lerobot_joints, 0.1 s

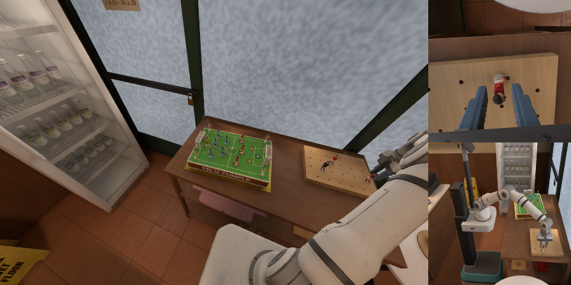R joints 35 51 66 0 63 53, 618 -391 82, 0 0 -100, -100 -3 0, 29. Torso joints 527. Base. Camera -2 181 679, 64 26 -72, 38 -92 0
{"j1.pos": 35.1, "j2.pos": 51.1, "j3.pos": 65.7, "j4.pos": 0.0, "j5.pos": 63.5, "j6.pos": 53.1, "grip.pos": 27, "t1.pos": 526.9, "forward.pos": 0.0, "left.pos": 0.0, "turn_left.pos": 0.0}

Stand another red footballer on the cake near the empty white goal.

{"j1.pos": 35.1, "j2.pos": 51.9, "j3.pos": 66.6, "j4.pos": 0.0, "j5.pos": 61.7, "j6.pos": 53.1, "grip.pos": 27, "t1.pos": 526.9, "forward.pos": 0.0, "left.pos": 0.0, "turn_left.pos": 0.0}
